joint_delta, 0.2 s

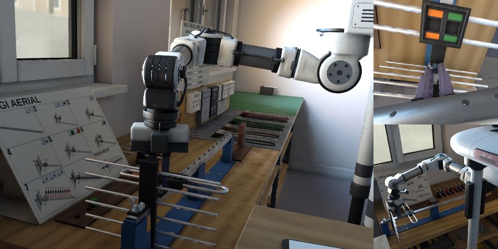R joints -4 97 -98 98 -83 82 169, 562 413 132, -1 -1 -100, -93 -37 1, 11. Torso joints 605. Base. Camera 282 1066 410, 32 -92 -21, -94 -34 6

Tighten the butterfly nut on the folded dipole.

R499502499502497500503489
